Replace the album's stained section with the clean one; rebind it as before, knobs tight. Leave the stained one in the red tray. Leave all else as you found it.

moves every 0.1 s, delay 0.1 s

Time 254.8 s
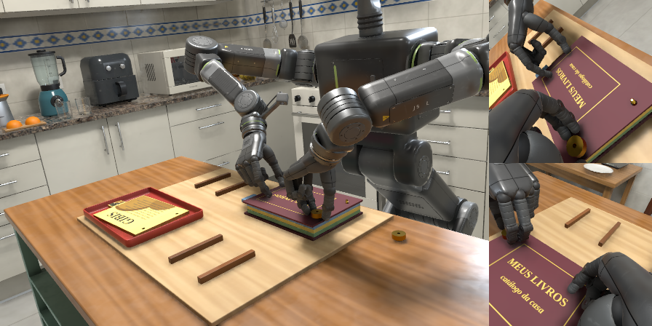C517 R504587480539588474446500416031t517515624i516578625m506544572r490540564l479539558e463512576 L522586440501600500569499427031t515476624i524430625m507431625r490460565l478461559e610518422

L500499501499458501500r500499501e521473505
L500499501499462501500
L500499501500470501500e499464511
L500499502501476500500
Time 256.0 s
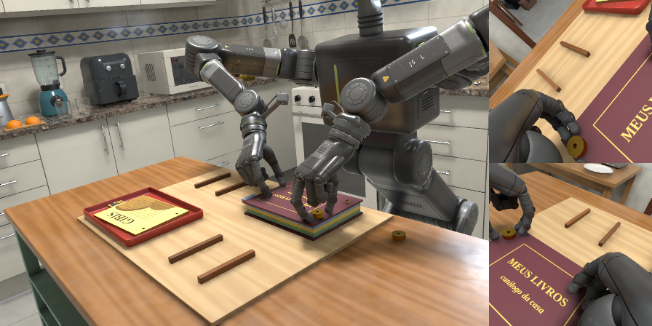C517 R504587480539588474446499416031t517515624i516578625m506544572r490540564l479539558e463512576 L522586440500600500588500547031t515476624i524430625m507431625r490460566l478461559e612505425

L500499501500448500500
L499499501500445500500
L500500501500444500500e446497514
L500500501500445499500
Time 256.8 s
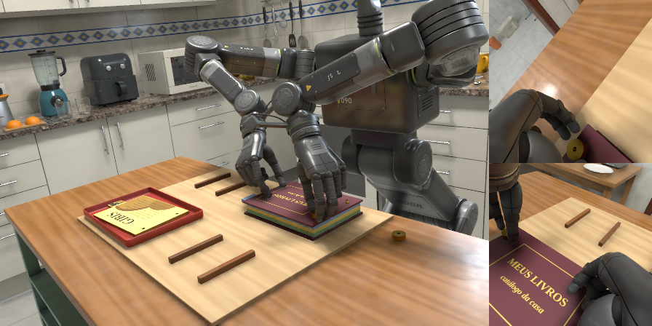C517 R504587480540588474446499416030t517515624i516579625m506544572r490540564l479539558e463512576 L522585440499600500451499587031t515476624i523430625m507431625r490460566l478461559e577509434

L501501501500449499500e475501515
L500500500499460500500e482495513
L501500500500469500500e485487516
L501499500500480500500e488484515
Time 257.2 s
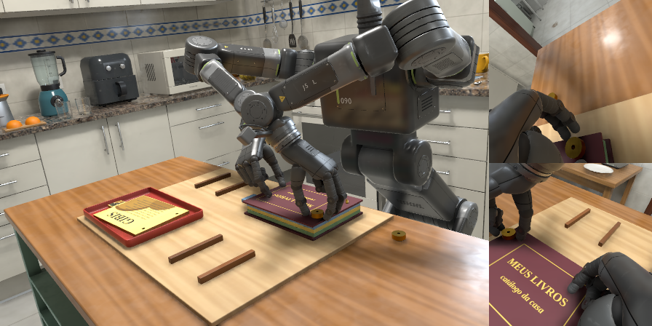C517 R504587480540588474446499416031t517515624i516578625m506544572r490540564l479539558e463512576 L522586440500600500412500547031t515476624i523430625m507431625r490460566l478461559e570509438

hold
hold
hold
Lt500498500i500501500m499501500
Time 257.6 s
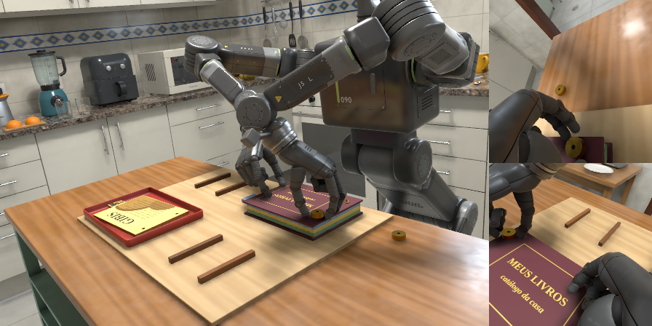C517 R504587480540588474446499416031t517515624i516579625m506544572r490540564l479539558e463512576 L522586440500600500406500535031t515476624i523430625m507431625r490460566l478461559e567505442

L501499500500501500500t500495500i500507500m499505500
Lt500495500i500505500
L501499500500502501500t500495500i500505500m500505500
L500499500500503501500t500495500i500505500m500505500
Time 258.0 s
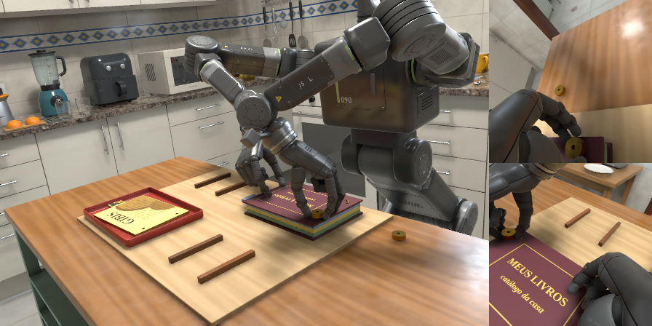C517 R504587480540588474446499416031t517515624i516579625m506544572r490540564l479539558e463512576 L522586440500600500407500537021t515472625i524436625m506436625r490460566l478461559e567505442

L501499500500506500500t501498500i500501500m500501500
L501499500500516500500t501494498i500502499m500502499r500500498l501500499e503493501
L501499500500528500500t501489496i499504498m500504497r500500497l501500497
L501499500500540500500t500488496
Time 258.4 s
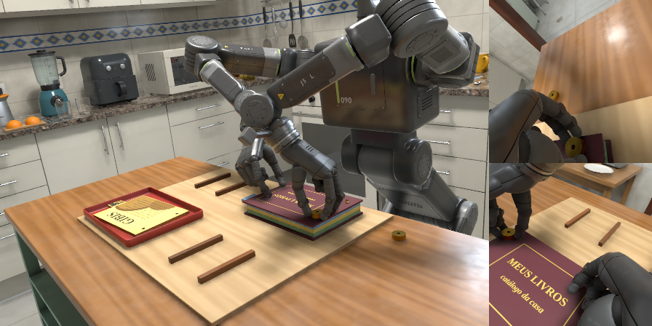C517 R504587480540588474446500416031t517515624i516579625m506544572r490540564l479539558e463512576 L522586440500600500418500558018t516470624i524438625m506437625r490460564l479461558e569503442

L501499499500549500500t500488497i499505499m500506498r500500497l501500497
L501499499500554500500t499490497i500504499m500505498r500500497e528497483
L501499499500554500500t499488497i500504499m500505499l501500498e537506475
L501499499500554500500t500486496i499505499m500506498r500500497l500500498
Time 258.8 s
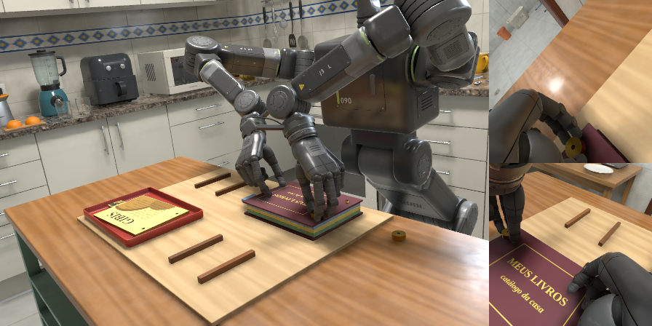C517 R504587480540588474446499416031t517516624i516579626m506544572r490540564l479539558e463512576 L522586440500600501481500598017t516470624i524439625m506438625r490460561l480461555e580501435

L501499499500554501500l500500498
L501499500500555501500m500505498r500499497l500499498e553510477
L501499499500554500500t499486496
L501499499500555500500e555524482
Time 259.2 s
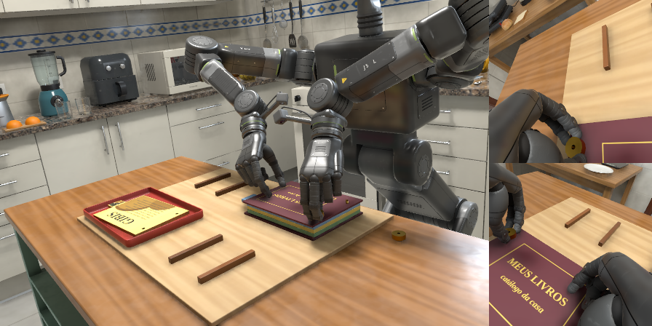C517 R504587480540588474446499416031t517515624i516579625m506544572r490540564l479539558e463512576 L522586440500600500548499588017t516470624i523439625m506438625r491459558l479460553e594503429

L501499499500554500500r499499498l500499499
L501499499501546501500
L501499499501539501500e524502499
L501499499501535500500t498487496r500498499l500499499
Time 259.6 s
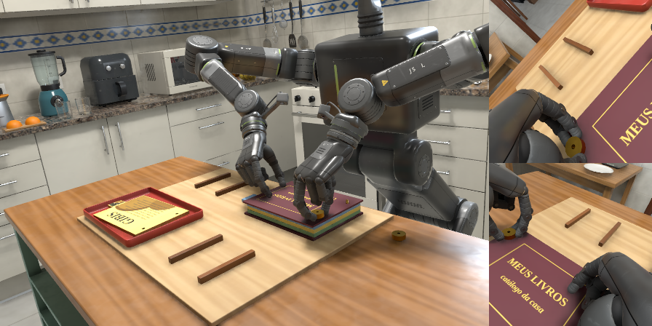C517 R504587480540588474446500416031t517515624i516579625m506544572r490540564l479539558e463512576 L522586440501600500594499533016t516469624i523438625m506438625r490458556l479459552e614510424

L500499499501533500500
L499499499501530501500e508515496
L499499499500529501500e506528493
L500499499500530500500e502533494
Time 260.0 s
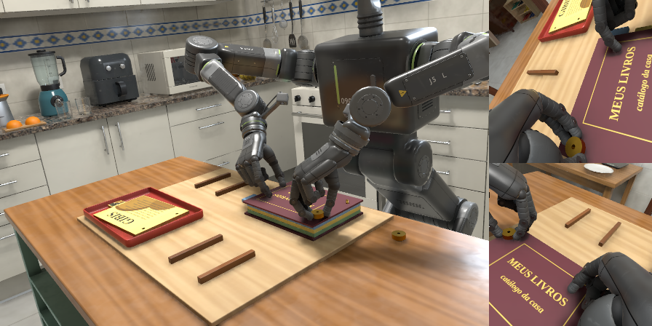C517 R504587480540588474446500416031t517515624i516579625m506544572r490540564l479539558e463512576 L522586440500600499598500481017t516469624i523438625m506438625r490457556l478458551e619515423

L499499499501535500500e497540494
L499499499502540500500e487541496
L500499500501545500500
L500499500501550500500
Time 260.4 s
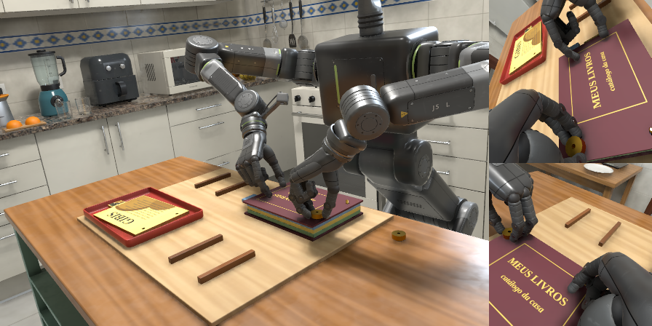C517 R504587480539588474446499416031t517515624i516579626m506544572r490540564l479539558e463512576 L522586439500600499572499431016t516469624i524438626m506437625r490457556l478458551e614529421

L500499501501554499500t496488497i499507498
L500499501501555499500
L500499501501555499500e447501511
L500499501501555499500e448493515
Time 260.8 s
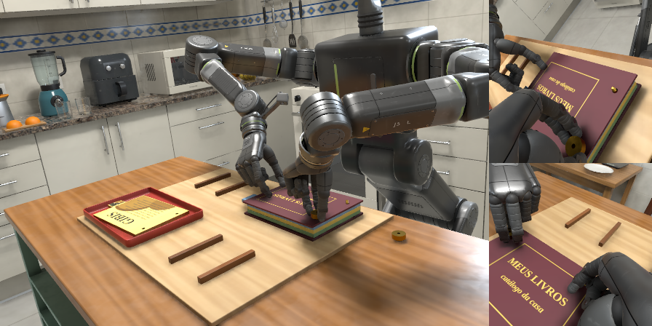C517 R504587480540588474446500416031t517515624i516579625m506544572r490540564l479539558e463512576 L522586439499600499502499400016t517468624i524438626m506437625r490457556l478458551e594533424

L499498502500555499500
L499498502500555499500e456494519
L499499502500555499500t493489496i499506498m500507498e463484519
L499499502500556499500e469477519
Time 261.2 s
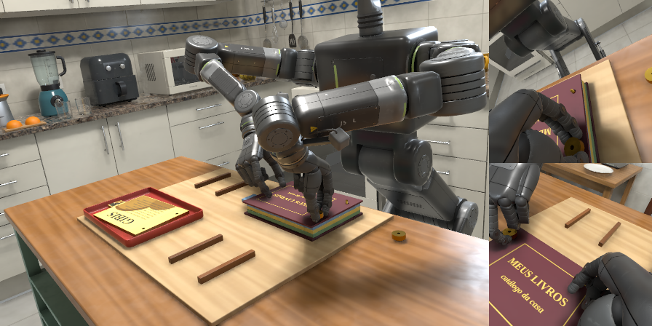C517 R504587480540588474446500416031t517515624i516579625m506544572r490540564l479539558e463512576 L522586439499600499437499423015t518468624i523439625m506437625r490457556l478458551e580531429

L500498503500551499500e477481515
L500498503500544499500e484482512
L500499503500531499500t490488496i500503499m501506497e490485509
L500499504501515499500
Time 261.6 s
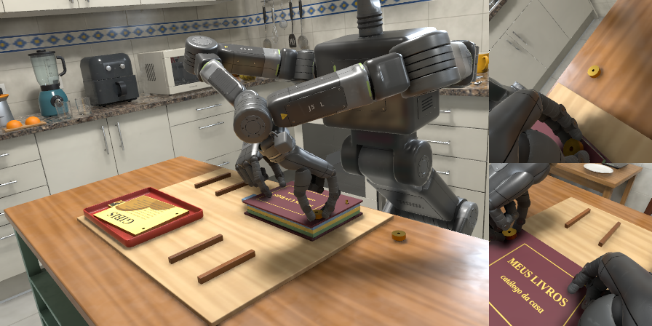C517 R504587480540588474446500416031t517515624i516578625m506544572r490540564l479539558e463512576 L522586439499600499401499484014t520468624i523441624m506437625r490457556l478458551e570521435

hold
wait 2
Lt495495499i500501500m500504499
Lt500501500i499500500m500501500
Li500499500m500499500
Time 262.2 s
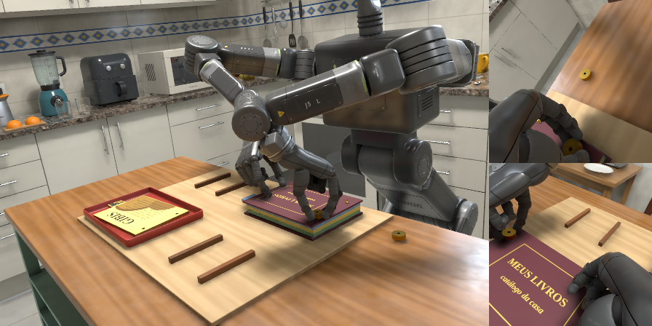C517 R504587480540588474446500416031t517515624i516578625m506544572r490540564l479539558e463512576 L522586439500600500401500487014t520468624i524441625m506437625r490457556l478458551e570520436

Lt499501500i500498500m500498500
Lt499501500i500498500m500497500
Lt499502500i500498500m500497500
Lt497509500i500490500m500492500r500502504l500501503
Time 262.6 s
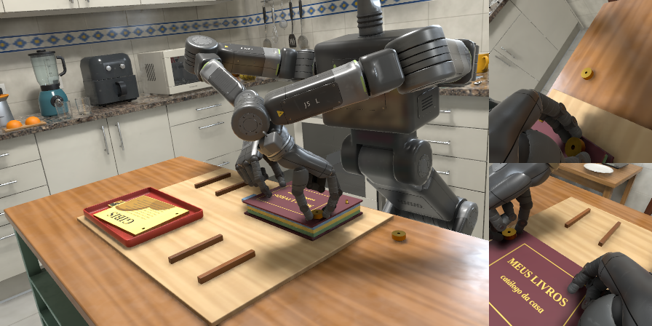C517 R504587480540588474446500416031t517515624i516579625m506544572r490540564l479539558e463512576 L522586440500600500401500488020t520471624i524438625m506433626r490457556l478458551e570520436

Lt496510500i500488500
Lt496507500i500491500r500502507l501502506
Ll500501503
Lt499500500r500500504l500500503
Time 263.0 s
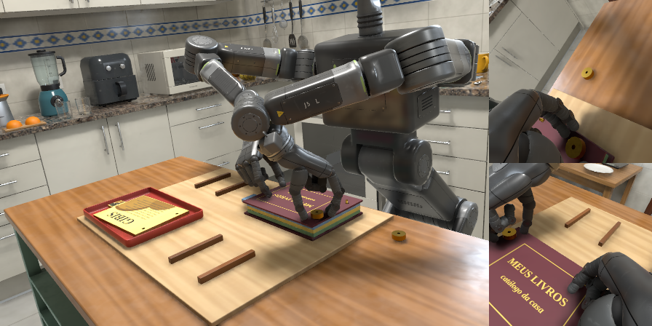C517 R504587480540588474446500416031t517515624i516579625m506544572r490540564l479539558e463512576 L522586440500600500401500487038t516480625i524427625m506427626r490459562l479460556e570520436

Lr500500502l500500502
Lr500500502
hold
L501497500t499500500r500500501l500500501
L501495500
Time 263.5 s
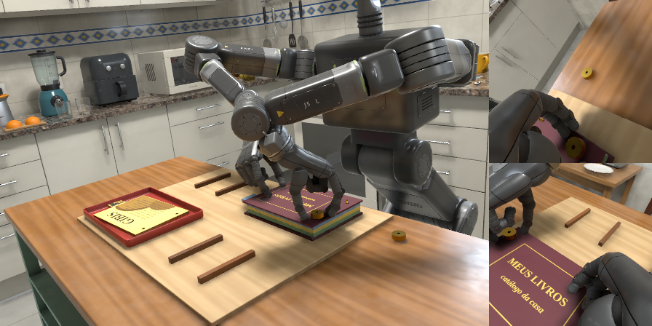C517 R504587480540588474446500416031t517515624i516579625m506544572r490540564l479539558e463512576 L522586440500600500401500487038t515480625i524426625m506427626r490459565l478460558e570520436

L501491500
L501488501l501500501
L503488500500494500500
L508493498500482500500
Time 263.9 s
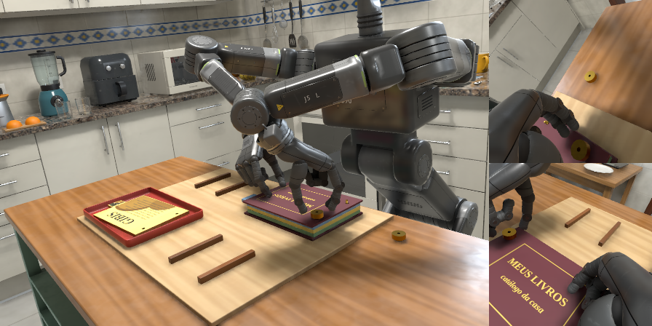C517 R504587480540588474446500416031t517515624i516579625m506544572r490540564l479539558e463512576 L522582440500600500401500484038t515480625i524426625m506427626r490459566l479460559e571519435

L513497496500468500500e517501489
L517499495500456500500e527502484
L521498494500449500500e539501480
L525498492500447500500e552501478
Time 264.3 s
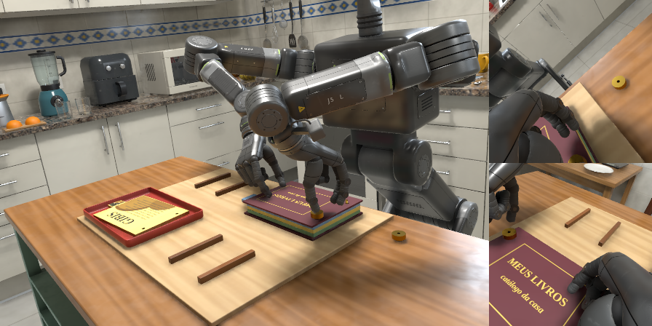C517 R504587480540588474446500416031t517515624i516578625m506544572r490540564l479539558e463512576 L529582438500600500427500432038t515480625i524426625m506427626r490459566l479460559e582519429

L529499491500446500500e561500479
L531501492500446500500e570500483
L531503492500446501500e572503488
L530505492500447501500e574505495
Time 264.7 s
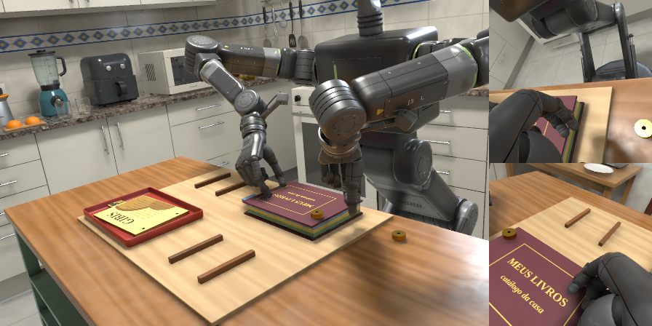C517 R504587480540588474446500416031t517515624i516578625m506544572r490540564l479539558e463512576 L541582434500600499497499400038t515480625i524426625m506427626r490459566l479460559e610519422

L529507492500446500500e574506502
L526509493500447500500e571508509
L522511494501446500500e566510513
L518510495500446500500e558511516
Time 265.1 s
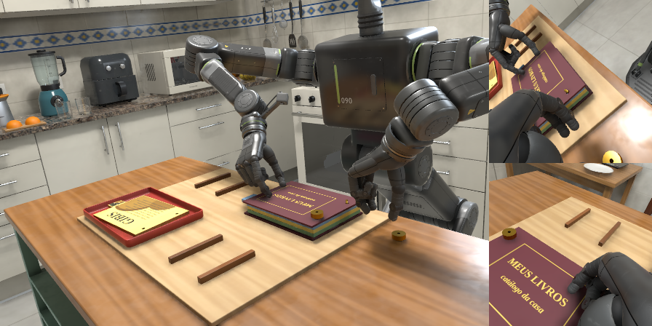C517 R504587480540588474446500416031t517515624i516578625m506544572r490540564l479539558e463512576 L552586430501600500569499428038t515480625i524426625m506427626r490459566l479460559e640523425

L514508497500451500500e547512517
L511505498500461501500e535512515
L507503499500475501500e521509510
L502501500500488500500e509505506
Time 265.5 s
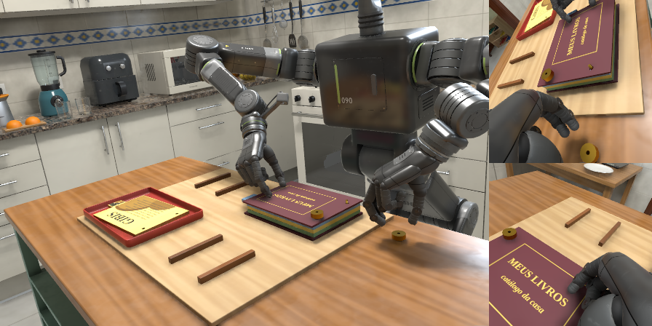C517 R504587480540588474446500416031t517515624i515579625m506544572r490540564l479539558e463512576 L557589429500600500597500477038t515480625i524426625m506427626r490459566l479460559e655527432

L500499500
hold
hold
L500508501
L500516501
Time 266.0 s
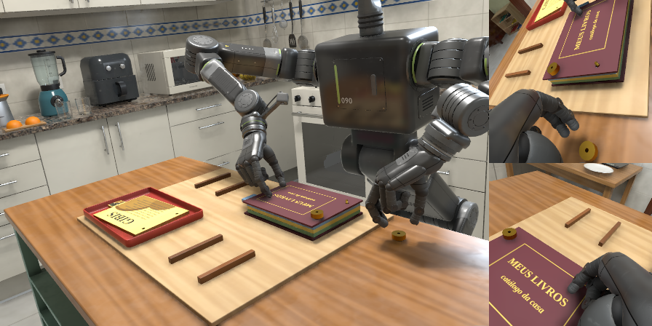C517 R504587480540588474446500416031t517515624i516579625m506544572r490540564l479539558e463512576 L557589429500600500598500480038t515480625i524426625m506427626r490459566l479460559e656528432

L500518501
L499514501
L499508501
hold
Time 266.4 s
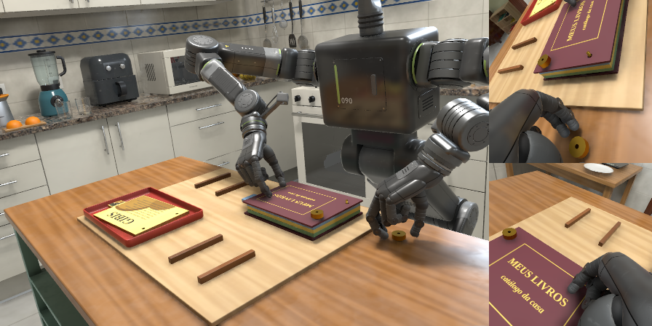C517 R504587480540588475446500416031t517515624i516579625m506544572r490540564l479539558e463512576 L557597429500600500598500480038t515480625i524426625m506427626r490459566l479460559e654529431

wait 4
L499499501
hold
hold
hold
Lt500494500i500505501m500506500
Lt500488500i500510501m500512500
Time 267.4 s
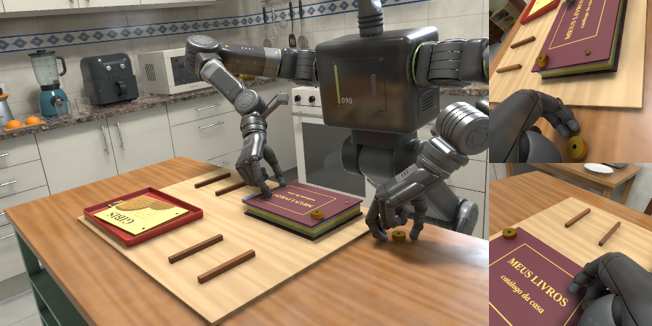C517 R504587480540588474446500416031t517515624i516579625m506544572r490540564l479539558e463512576 L557597429500600500598500480038t515479625i524427625m506427625r490459566l479460559e654529431

Lt500488500i500512500m500512500
L500499501t500496499i500503499m500502499
Lt501492497i499505498m500503498r500500498l500500498
Lt502486496i499506498m500506497r500500497
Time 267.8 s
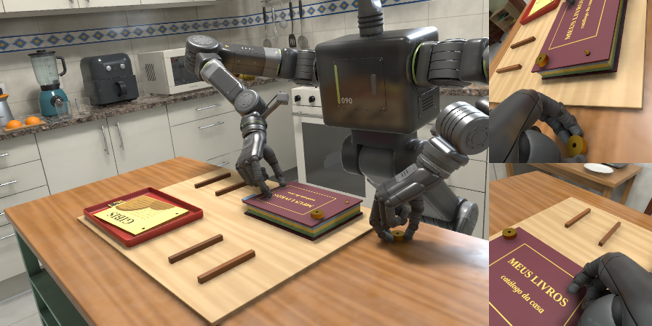C517 R504587480540588474446500416031t517515624i516579625m506544572r490540564l479539558e463512576 L557597429500600500598500480020t515470624i524435625m506436625r490459566l479460559e654529431

Lt501487496i499507498l500500497
Li499507498r500500497
Li499508498r500500497l501499498
Ll501499498
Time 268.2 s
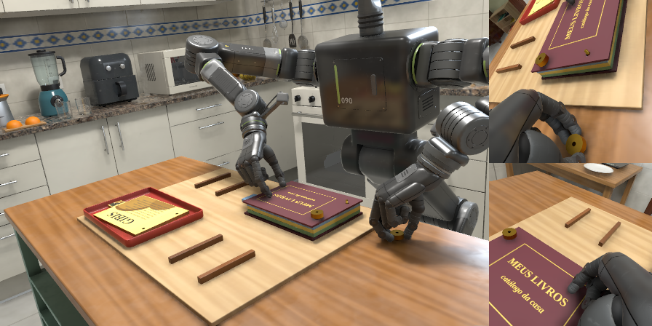C517 R504587480540588474446500416031t517515624i516579625m506544572r490540564l479539558e463512576 L557597429500600500598500480016t515468624i524436625m507438625r490459561l479460556e654529431

Lr500500497l500499498
L499498501
L499496501r500499497l500500498
L500493501
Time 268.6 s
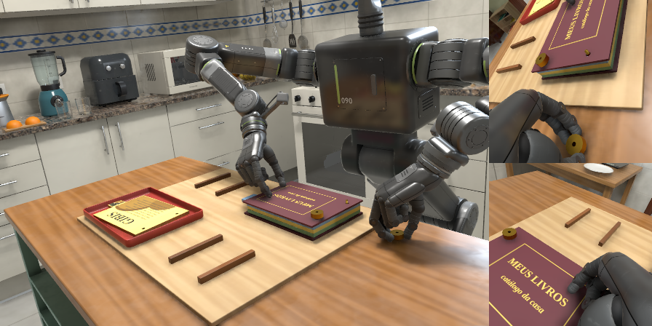C517 R504587480540588474446500416031t517515624i516579625m506544572r490540564l479539558e463512576 L557597429500600500598500480016t515468624i524436625m507438625r490459559l479459554e654529431

L500491501l500499498
L500489501500494500500r499499498l500499498
L499487500500483500500
L499485501500474500500
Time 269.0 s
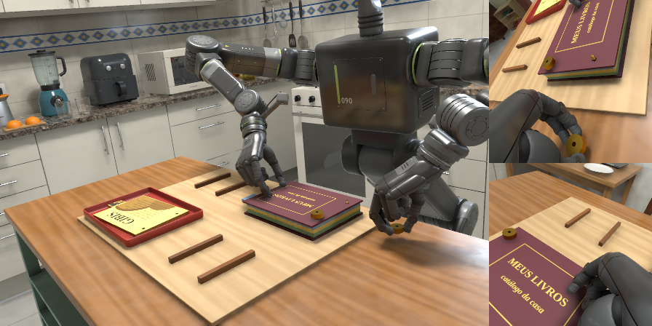C517 R504587480540588475446500416031t517515624i516579625m506544572r490540564l479539558e463512576 L557592429500600500600500491016t515468624i524436625m507438625r490458556l478458551e656529432

L498483503500468500500
L497483505500465500500
L495483507500463500500
L492484510500462500500
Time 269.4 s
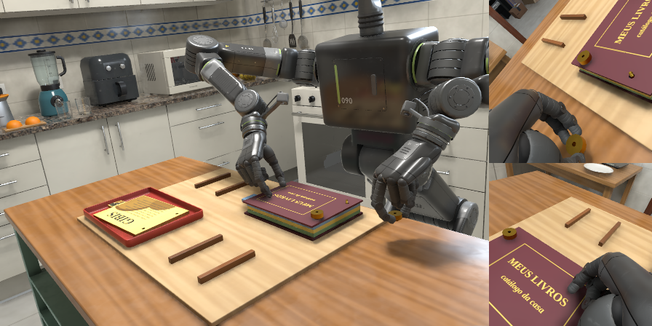C517 R504587480539588474446500416031t517515624i515579625m506544572r490540564l479539558e463512576 L556586431500600500592500539016t515468624i524436625m507438625r490458556l478458551e657528432

L489485513500461500500
L486490518500460500500
L483495523500458499500
L481498527500455499500
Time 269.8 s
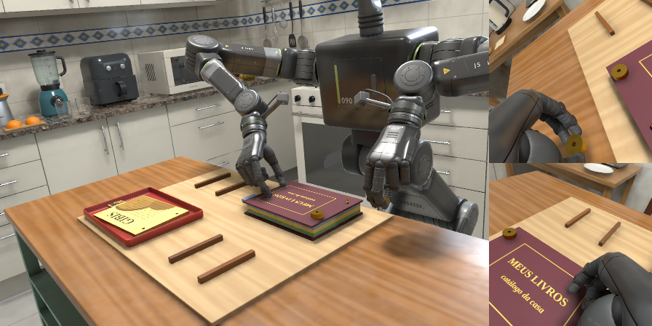C517 R504587480539588475446500416031t517515624i515579625m506544572r490540564l479539558e463512576 L551581438500600500556500583016t515468624i524436625m507438625r490458556l478458551e636521424

L479499529500452500500
L480500528500450499500e402480506
Re499503499 L482500526500451499500e413464521
L486500522500450499500e427454532
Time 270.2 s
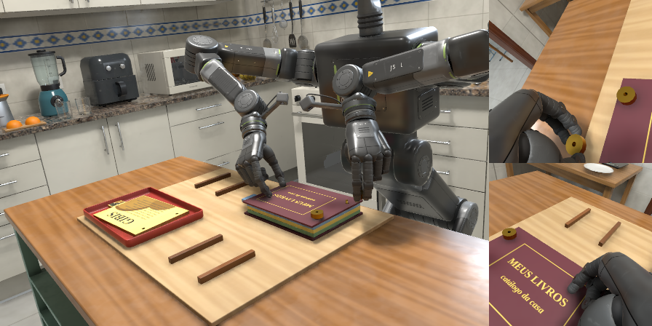C517 R504587480540588475446500416031t517515624i516578625m506544572r490540564l479539558e463512576 L543582449499600500489500599016t515468624i524436625m507438625r490458556l478458551e597511426

L489501517500449499500e445464531
L493502512500456500500e462474527
L497504507501468500500e471457538
L500503502501479500500e478451543
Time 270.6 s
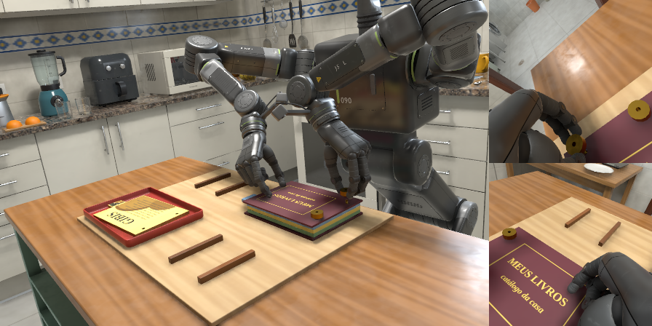C517 R504587480540588474446500416031t517515624i516578625m506544572r490540564l479539558e463512576 L539583454500600500433500574016t515468624i524436625m507438625r490458556l478458551e578495440

L500499499500489501500
Lt502489497m499506497r500499500e497492508
hold
hold
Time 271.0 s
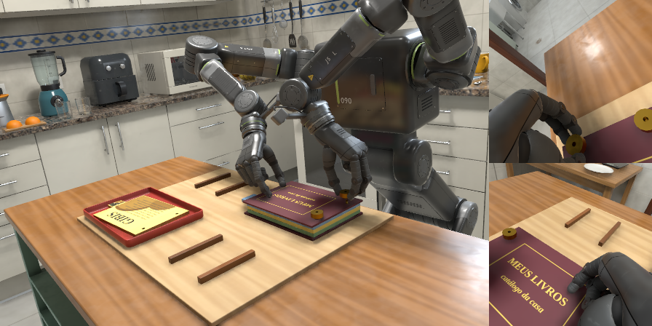C517 R504587480540588474446500416031t517515624i516579625m506544572r490540564l479539558e463512576 L539583454499600500426500567016t515468624i524436625m506438624r490457556l478458551e575487447

L501499502
L502499503
L502501502
L501503501e496499504
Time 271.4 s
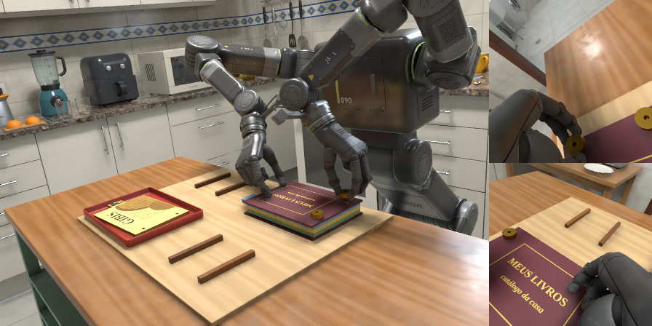C517 R504587480540588474446500416031t517515624i516579625m506544572r490540564l479539558e463512576 L539584455499600500426499568016t515468624i524436625m506438624r490457556l478458551e575487447

L501505500e494498507
L501505500e495498506
hold
hold
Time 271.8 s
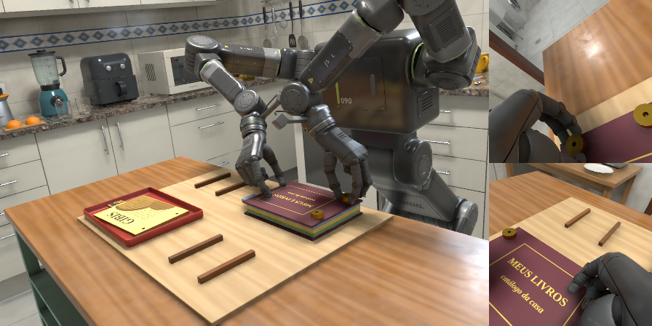C517 R504587480540588474446500416031t517515624i516579625m506544572r490540564l479539558e463512576 L539586455500600500426500568016t515468624i524436625m506438624r490457556l478458551e574487448

L500499500
hold
L500499500500502500500
L500499500500514500500e505507491
L500499500500528500500
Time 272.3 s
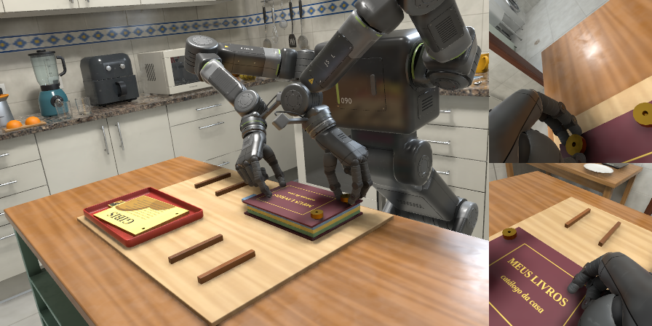C517 R504587480540588474446500416031t517515624i516579625m506544572r490540564l479539558e463512576 L539586455500600500432500573016t515468624i524436625m506438624r490457556l478458551e574488447

L501499500500541500500e518509482
L500499501500550500500e529524467
L500500500500555500500e540534459
L499499500500555501500
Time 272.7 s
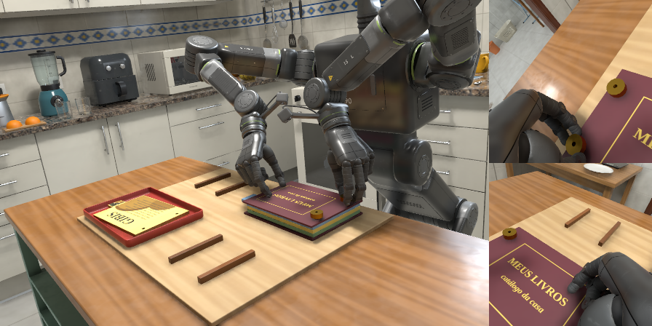C517 R504587480540588474446500416031t517515624i516579625m506544572r490540564l479539558e463512576 L540586455501600501494500600016t515468624i524436625m506438624r490457556l478458551e586496435

L499499501500555501500e552519474
L499499502501556500500e564526474
L499500502501556500500e570529479
L499500502500555501500
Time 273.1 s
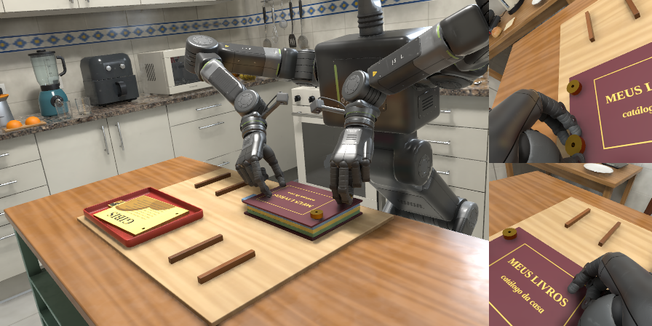C517 R504587480540588474446500416031t517515624i515578625m506544572r490540564l479539558e463512576 L540586454501600501568499573016t514468624i524436625m506438624r490457556l478458551e611505425

L499499502500550501500
L499500502501546500500e541505502
L499500503501541500500t502488497m500505499
L500499503501535500500
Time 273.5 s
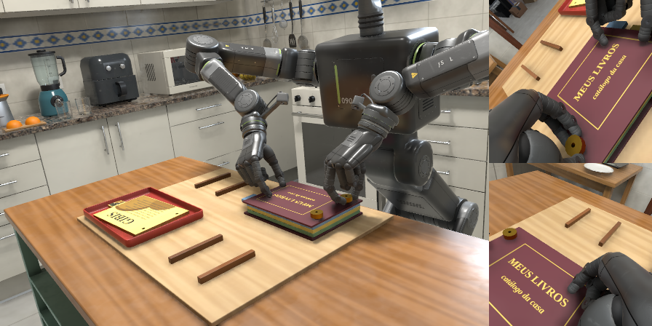C517 R504587480540588475446500416031t516515624i515579625m506544572r490540564l479539558e463512576 L540586454501600499599499514016t514469624i524437625m506439624r490457556l478458551e629508425

L500499503501530500500e505490504
L500500503501527500500e502497501
L499500503501528500500e501511497
L499500502502529500500e503525493
